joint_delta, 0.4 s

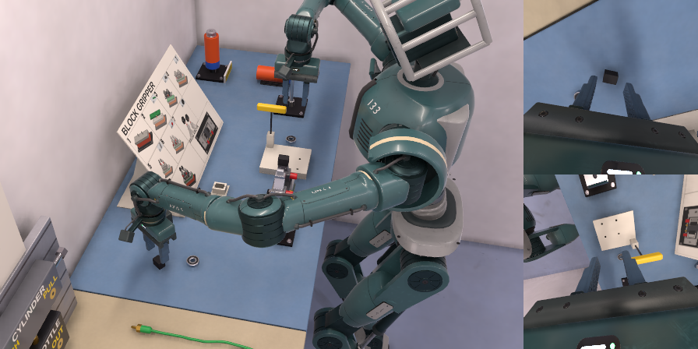R joints 113 43 -90 127 -67 92 -6, 320 -131 239, 0 1 -100, 100 -1 0, 38. L joints 90 38 -106 64 97 -76 80, 580 296 51, 0 0 -100, 82 -57 0, 46. Torso joints 409. Base. Camera 174 1174 1161, 13 -73 -67, -98 -19 2

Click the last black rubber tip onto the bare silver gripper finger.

R506557496514501518460500
